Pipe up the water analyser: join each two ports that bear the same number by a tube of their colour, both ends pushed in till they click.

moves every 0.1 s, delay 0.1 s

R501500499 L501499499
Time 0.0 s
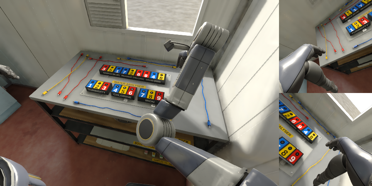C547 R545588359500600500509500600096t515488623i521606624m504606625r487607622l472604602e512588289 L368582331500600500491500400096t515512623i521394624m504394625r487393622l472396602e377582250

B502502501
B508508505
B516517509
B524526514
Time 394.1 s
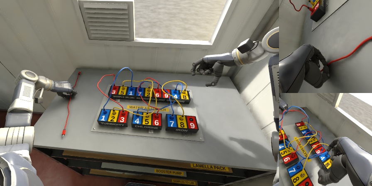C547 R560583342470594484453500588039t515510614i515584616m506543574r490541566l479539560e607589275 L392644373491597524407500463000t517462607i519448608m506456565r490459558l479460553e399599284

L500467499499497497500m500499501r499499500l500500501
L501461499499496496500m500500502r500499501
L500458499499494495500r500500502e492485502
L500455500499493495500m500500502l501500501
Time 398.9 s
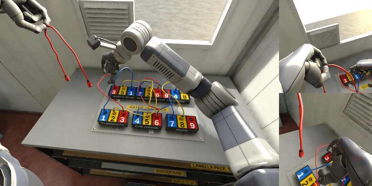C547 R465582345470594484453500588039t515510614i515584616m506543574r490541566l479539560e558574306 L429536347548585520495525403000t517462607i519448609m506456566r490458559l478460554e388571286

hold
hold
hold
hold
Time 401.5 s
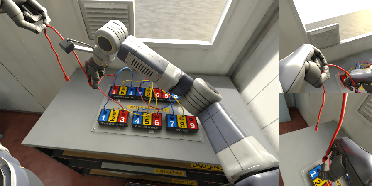C547 R451585336477594474447510584015t517525606i517567608m506543574r490540566l479539560e544570307 L429536347548585520495525403000t517462607i519448609m506456566r490458559l478460554e388571286

Rt500502500i500495500
Rt500503500i500495500
Rt500503500i500495500
Rt500504500i501495500
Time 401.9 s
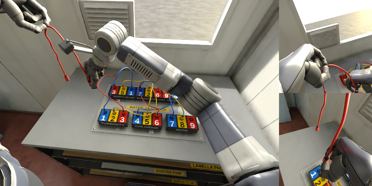C547 R450585336477594474447510584009t517528606i518561608m506543574r490540566l479539560e544570307 L429536347548585520495525403000t517462607i519448609m506456566r490458559l478460554e388571286

Rt500504500i501495500
Rt500504500i501494500
R501498498t501503498i501496497r500500499l500500499 Lm500500501
R499494498t502513492i503487490m500500497r500500497l500500498 L497501499t500503502i499496502m500500502r500500502l501500502
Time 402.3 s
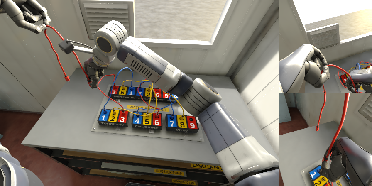C547 R451585336477594474447510584003t517532607i519557609m506543574r490540566l479539560e544570307 L429536347548585520495525403000t517462607i519448609m506456566r490458559l478460554e388571286

R496487498501500500500t503522486i504480483l501500497e495488501 L491504499500500501500t498516506i497481506r500501505l501501504
R492478498502500501500t503525484i506477481m500500497r500500497 L483508500499500501500t497524507i496470507m500502505r500500504l500500503e492501488
R489469497502500502500t503525483i506475481m500500497r500500497l501501497 L476511501498501501500t496523505i497474505r500500503l500500503e489500483
R486460496502500502500t503526482i506475480m500500497r500500497 L469513502497501502500t498515502m500500505r500500502l500500502e492501487
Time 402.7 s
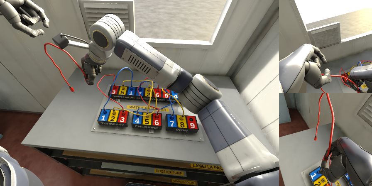C547 R448579336476594476447508584002t519533607i519557608m506543572r490540563l479539557e542566307 L424538347547586519495524403017t516475613i517431614m507456569r490459563l479460557e387571284

R484455496502500502500m500500497r500500497l500500498 L466516502497502502500l500501502e495505490
R483453496503500502500m500500497r500500497l500500498 L468520502497502502500
R483453496503499503500 L471524502497502503500r500501501
R485458496m500500497r500501497l500501498 L477532500497502503500t501500500
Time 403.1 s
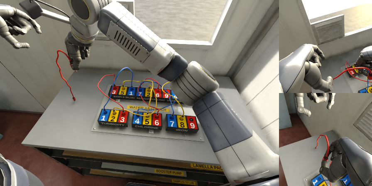C547 R442563335474594478447505585001t519534607i518557609m506543568r490540560l479540555e533554305 L412544348546588515492520402038t514490615i515417616m507456574r490459565l478461559e384573279

R488465497502500502500 L484539498496502503500
R492475497i506474479m500500497l500501498 L491546496496502504500
R496484498501500501500 L495550495496502504500e503528486
R499492498501500501500t502525482m500501498r500501499l500501499 L497552495495502504500
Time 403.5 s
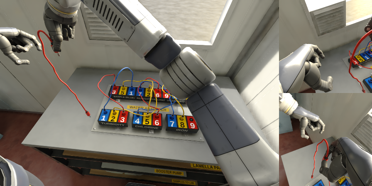C547 R435546334472594481446501584001t519534607i518557609m506543565r490541557l478541552e525543301 L402563348542590507488514402039t515490615i515417616m506456574r490460566l478461559e385583275

L498552495495503503500
R501499499 L498553495496503503500
Rt502525481m500501500r499502499 L498553495496503504500
L499552495496502503500e510523486
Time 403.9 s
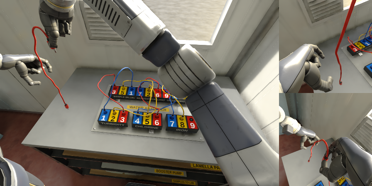C547 R434544334471594482446500584002t519534607i519557609m506544563r490542556l478542551e524542300 L400587346538593499483506402039t515490615i515417616m506456574r490460566l478461559e388596269

L501550495497502502500e511522486
L505549496498501502500e514524487
L508547497
L508541498499500501500
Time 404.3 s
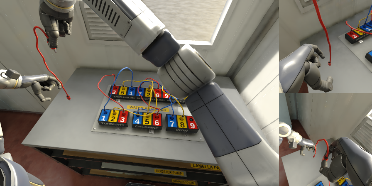C547 R434544334471594482446500584002t519534607i519557609m506545563r490543556l478542551e524542300 L400610344534594493480500402039t515490615i515417616m506456574r490460566l478461559e393607262

L508533498
L506523498
L504515498
L502507499
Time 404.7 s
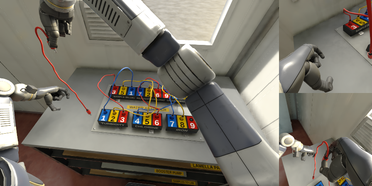C547 R434544334471594482446500584002t519534607i519557609m506545563r490543556l478542551e524542300 L403625344534594492480499402039t515490615i515417616m506456574r490460566l478461559e400614259

hold
hold
L501498499
hold
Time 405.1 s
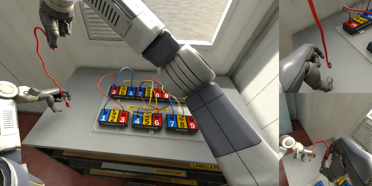C547 R434544334471594482446500584002t519534607i519557609m506545563r490543556l478542551e524542300 L403628344534594493480499402039t515490615i515417616m506456574r490460566l478461559e401615258

hold
hold
hold
hold
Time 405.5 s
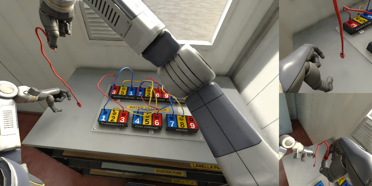C547 R434544334471594482446500584002t519534607i519557609m506545563r490543556l478542551e524542300 L403627344534594493480499402039t515490615i515417616m506456574r490460566l478461559e401615258

hold
hold
hold
hold
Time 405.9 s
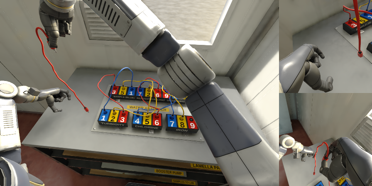C547 R434544334471594482446500584002t519534607i519557609m506545563r490543556l478542551e524542300 L403627344534594493480499402039t515490615i515417616m506456574r490460566l478461559e401615258

hold
hold
hold
Rt501525482i506474478
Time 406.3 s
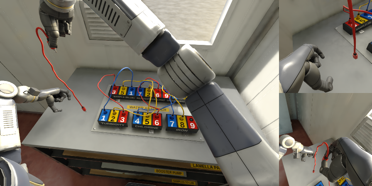C547 R434544334471594482446500584002t519534607i519557609m506545563r490543556l478542551e524542300 L403627344534594493480499402039t515490615i515417616m506456574r490460566l478461559e401615258

hold
hold
hold
hold
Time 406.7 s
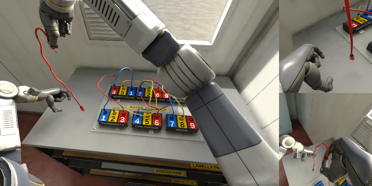C547 R434544334471594482446500584002t517534607i519557609m506545563r490543556l478542551e524542300 L403627344534594493480499402039t515490615i515417616m506456574r490460566l478461559e401615258

hold
hold
hold
hold
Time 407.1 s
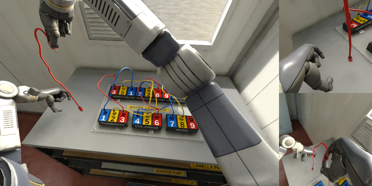C547 R434544334471594482446500584002t517534607i519557609m506545563r490543556l478542551e524542300 L403627344534594493480499402039t515490615i515417616m506456574r490460566l478461559e401615258

hold
hold
hold
hold
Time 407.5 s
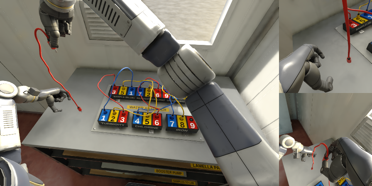C547 R434544334471594482446500584002t517534607i519557609m506545563r490543556l478542551e524542300 L403627344534594493480499402039t515490615i515417616m506456574r490460566l478461559e401615258

hold
hold
hold
hold
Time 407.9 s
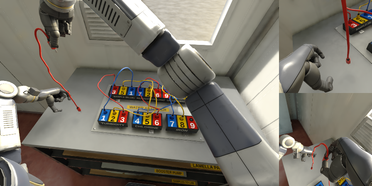C547 R434544334471594482446500584002t517534607i519557609m506545563r490543556l478542551e524542300 L403627344534594493480499402039t515490615i515417616m506456574r490460566l478461559e401615258

hold
hold
hold
hold
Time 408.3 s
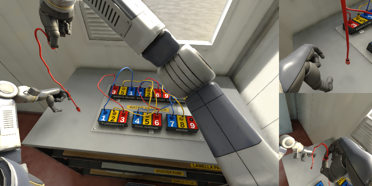C547 R434544334471594482446500584002t517534607i519557609m506545563r490543556l478542551e524542300 L403627344534594493480499402039t515490615i515417616m506456574r490460566l478461559e401615258

hold
hold
hold
Ri506473476
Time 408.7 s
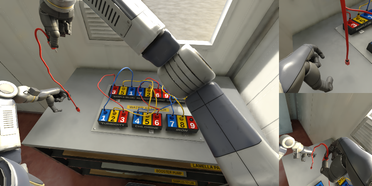C547 R434544334471594482446500584002t517534607i519557609m506545563r490543556l478542551e524542300 L403627344534594493480499402039t515490615i515417616m506456574r490460566l478461559e401615258

L502499499t500497496i500504494
L505501498500501499500t502489491i501511491
L509503497t500497500i500502500
L515506496500502498500t500500497i500500497
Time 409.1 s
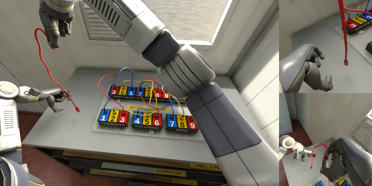C547 R434544334471594482446500584002t517534607i519557609m506545563r490543556l478542551e524542300 L405628344534594492480499402028t516483609i516424609m506456574r490460566l478461559e401616258

L520508494500502496500t500500497i500501498
L523509494499502496500t501498495i501502495
L521507494499502497500t501497498i501503499e507506495
L515504495t501495499i501504500
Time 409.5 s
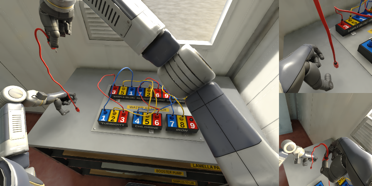C547 R434544334471594482446500584002t517534607i519557609m506545563r490543556l478542551e524542300 L413632342539592490477500403028t516483607i516424608m506456574r490460566l478461559e405619257

L509502497t500498499i500503499
L505500498t500498500i500502500
Li500502500
L501499499t500497499i500504499m500500498r500499498l501499498
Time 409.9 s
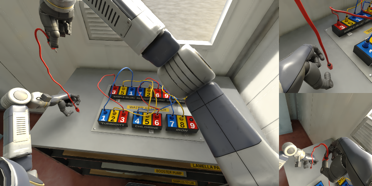C547 R434544334471594482446500584002t517534607i519557609m506545563r490543556l478542551e524542300 L416633341539591490476500403023t516480606i517428607m506456574r490460566l478461559e407621255

Lt500501500i500501500m500500501r499500500l501500500
Lt501496500i501503500m500500501r500500501
L504500498500499500500i501504501
L507501497501497500500t501496500
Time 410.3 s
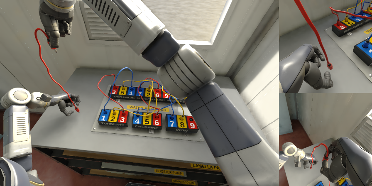C547 R434544334471594482446500584002t517534607i519557609m506545563r490543556l478542551e524542300 L416633341539591490476500403021t516479606i517430607m506456574r490460566l479461559e407621255

L508501496501496501500t500497500i500505500
L508501496500497501500t500497500i500505500
L505500497500498501500t500497500i500505500
Lt500497500i500505500
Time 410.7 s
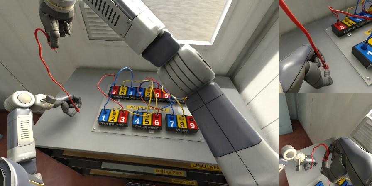C547 R434544334471594482446500584002t517534607i519557609m506545563r490543556l478542551e524542300 L420634340539592492481500402011t517473607i518437608m507456574r490460566l479461559e410623253

Lt500497500i500505500
Lt500496500i500505500
Lt501496500i501505500
Lt501496500i501505500
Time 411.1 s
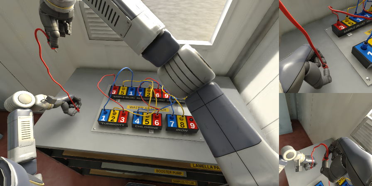C547 R434544334471594482446500584002t517534607i519557609m506545563r490543556l478542551e524542300 L420634340539592493481500402005t517469607i518443608m507456574r490460566l479461559e411624253

Lt501496498i501505497m500500499r500500499
Lt502486492i503513490m500500497r500500497l500499498
R502500499t504524483 Lt503477485i505521483l500500497
R507501498 L505494500t503475483i506523481m500500497r500500497
